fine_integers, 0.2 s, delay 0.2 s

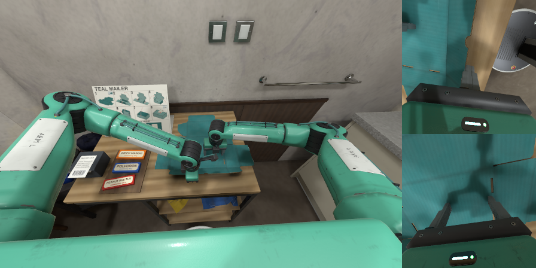R 548 -98 15, 7 0 -100, -1 -100 0, 85. L 403 15 52, 5 -1 -100, -100 1 -5, 0. Base. Camera 131 -5 647, 67 -4 -74, -5 -100 0
54783,-9832,1526,-31395,169,-1114,8497,40269,1518,5188,-21871,22170,-711,0,0,0,0

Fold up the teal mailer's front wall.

54691,-9858,38,-31360,86,-1114,8500,44223,1633,6903,-22015,22893,-4818,0,17,-1,-2
